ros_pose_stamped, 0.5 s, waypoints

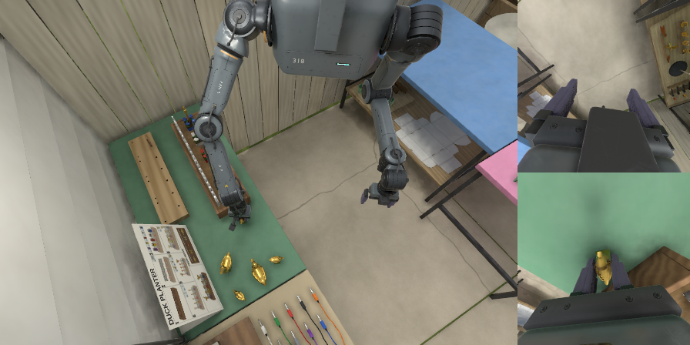R 403 -260 813, 0 0 -100, 7 -100 0, 28. L 300 300 978, 0 0 -100, 0 -100 0, 94. Base. Camera 809 -29 2117, -45 -13 -89, -18 98 -6
right_pose: {position: {x: 0.4034, y: -0.2597, z: 0.8126}, orientation: {x: -0.999, y: -0.037, z: 0.002, w: 0.001}}
right_gripper: {position: 0.0283}
left_pose: {position: {x: 0.2999, y: 0.2997, z: 0.9776}, orientation: {x: 1.000, y: 0.000, z: 0.001, w: 0.000}}
left_gripper: {position: 0.0940}
base: {forward: 0.0000, left: 0.0000, turn_left: 0.000}

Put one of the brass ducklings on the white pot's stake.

right_pose: {position: {x: 0.4036, y: -0.2600, z: 0.8524}, orientation: {x: -0.999, y: -0.036, z: 0.002, w: 0.001}}
right_gripper: {position: 0.0003}
